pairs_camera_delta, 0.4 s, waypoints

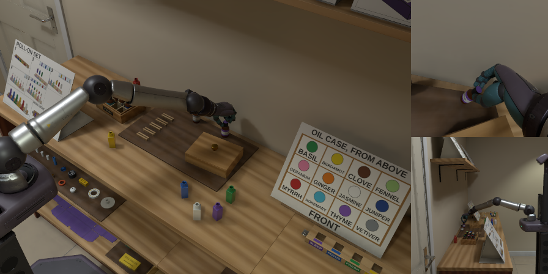R 83 -64 1746, 20 62 75, 82 -53 22, 18, tips 15 28 125, 24 59 126, 7 63 125, -10 40 66, -21 39 60. Base. Camera 1207, 2 -74 -67

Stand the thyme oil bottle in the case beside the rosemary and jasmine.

position x=+0 y=-11 z=-11 rotation rx=-0.2 ry=-0.4 rz=-0.2 grip=-17 thumb thumb_x=+1 thumb_y=+11 thumb_z=-2 index index_x=-2 index_y=-3 index_z=-1 middle middle_x=-1 middle_y=-5 middle_z=-1 ring ring_x=+0 ring_y=+0 ring_z=-3 little little_x=+1 little_y=+0 little_z=-3 | base forward=+0 left=+0 turn_left=+0.0
